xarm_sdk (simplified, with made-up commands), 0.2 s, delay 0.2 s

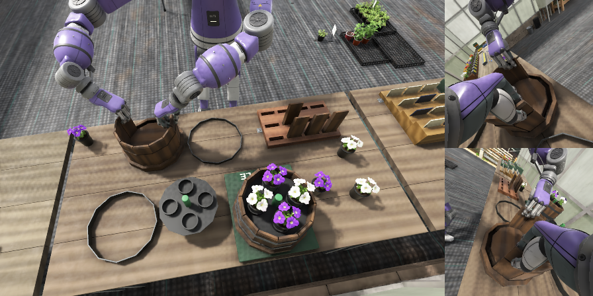R 494 -328 143, -1 2 -100, 25 97 2, 10, tips 15 33 125, 21 58 126, 4 57 125, -13 55 122. L 514 -135 146, -1 1 -100, -6 100 2, 10, tips 15 -31 125, 21 -56 126, 4 -56 126, -13 -53 122. Base. Camera 1039 117 838, -51 -6 -86, -6 100 -3
right.set_servo_cartesian([494.0, -327.9, 143.1, 178.8, -0.6, 165.5])
right.set_gripper_position(88)
right.move_thumb(15.3, 32.5, 124.7)
right.move_index(21.1, 57.6, 126.4)
right.move_middle(3.5, 57.4, 125.3)
right.move_ring(-12.7, 54.9, 121.5)
left.set_servo_cartesian([513.7, -134.6, 145.6, 179.1, -0.8, -176.3])
left.set_gripper_position(86)
left.move_thumb(14.7, -31.1, 125.2)
left.move_index(20.6, -56.0, 126.1)
left.move_middle(4.1, -55.5, 125.9)
left.move_ring(-12.9, -53.2, 122.1)
base.move(0.0, 0.0, 0.0)

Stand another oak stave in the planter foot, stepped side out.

right.set_servo_cartesian([494.6, -328.2, 150.3, 178.8, -0.6, 165.5])
right.set_gripper_position(203)
right.move_thumb(15.3, 25.8, 124.3)
right.move_index(21.0, 66.8, 125.5)
right.move_middle(3.5, 65.7, 125.3)
right.move_ring(-12.6, 64.6, 121.5)
left.set_servo_cartesian([513.9, -133.7, 153.8, 179.1, -0.8, -176.3])
left.set_gripper_position(212)
left.move_thumb(14.7, -24.2, 124.2)
left.move_index(20.1, -66.1, 125.1)
left.move_middle(4.1, -65.8, 124.9)
left.move_ring(-12.9, -63.8, 121.6)
base.move(0.2, 0.2, 0.0)
